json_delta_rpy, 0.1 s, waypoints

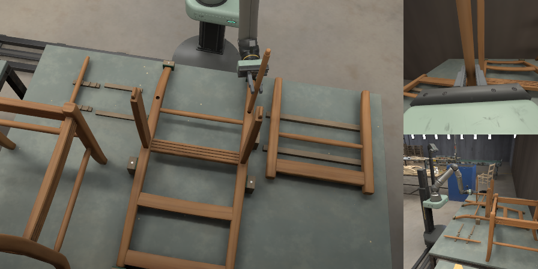R 557 265 259, 96 29 0, 29 -96 0, 20. Camera 1312 177 1386, -43 -6 -90, -20 98 3

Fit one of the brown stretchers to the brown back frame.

{"arm": {"position": {"x": 0.2, "y": -0.7, "z": -3.3}, "rotation": {"roll": -0.2, "pitch": 0.2, "yaw": -0.2}, "grip": 0.00}}
